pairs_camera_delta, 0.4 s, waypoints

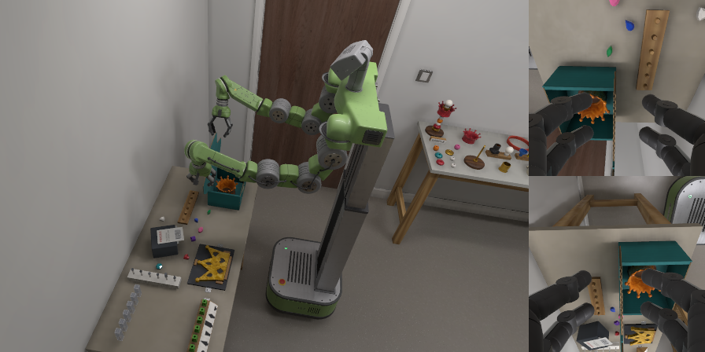R -234 -226 1960, -13 90 42, 99 16 -3, 48, tips 18 -32 147, 18 32 146, -18 32 146, -18 -32 146. L -280 16 1705, -5 46 89, -99 -17 3, 48, tips 19 32 147, 18 -32 147, -18 -32 147, -18 32 147. Base. Camera 2294, 9 -72 -69

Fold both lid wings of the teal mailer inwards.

R: position x=-1 y=+35 z=-5 grip=-24 thumb thumb_x=+0 thumb_y=+11 thumb_z=-1 index index_x=+0 index_y=-10 index_z=-1 middle middle_x=+0 middle_y=-10 middle_z=-1 ring ring_x=+0 ring_y=+10 ring_z=-1 | L: position x=+6 y=-4 z=+36 rotation rx=+0.0 ry=-0.1 rz=-0.3 grip=-26 thumb thumb_x=+0 thumb_y=-11 thumb_z=-1 index index_x=+0 index_y=+12 index_z=-1 middle middle_x=+0 middle_y=+12 middle_z=-1 ring ring_x=+0 ring_y=-12 ring_z=-1 | base forward=+0 left=+0 turn_left=+0.0
